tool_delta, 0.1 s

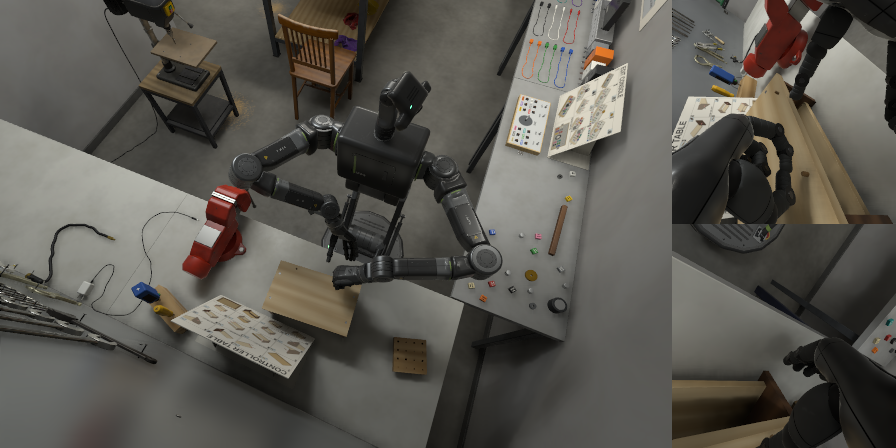R 3 1240 408, -12 49 -86, 67 68 29, 96, tips 15 -9 124, 21 103 125, 4 103 125, -13 103 121, -28 101 104. L 13 1217 304, -16 96 -23, 95 9 -29, 0, tips 17 -41 106, 23 -49 107, 6 -44 69, -10 -41 61, -21 -40 56. Base. Camera 1380, -1 91 41, 100 1 0

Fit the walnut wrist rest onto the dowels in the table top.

R500500500t500500500i500500500m500500500l500501499 L496498483500500500501t501499499i497499500m500500498r500500497l501499498 B500500500
